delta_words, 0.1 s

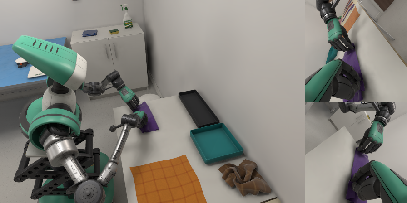R -106 778 756, 31 93 17, -19 -12 98, 0, tips 15 48 121, 22 59 126, 4 55 124, -12 55 122, -28 57 109. L -166 776 920, 32 94 13, -48 5 87, 0, tips 15 -46 121, 21 -59 125, 5 -56 124, -12 -57 121, -28 -59 109. Base. Camera 802, -3 63 78, 100 5 0

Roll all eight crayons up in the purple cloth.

R right 1 near 3 tipaway 0 open 13t500482504i499503500m500507502r500507500l500507500 L left 2 away 3 open 14t499517504i500497500m499493502r500494500l500494500 B500500500
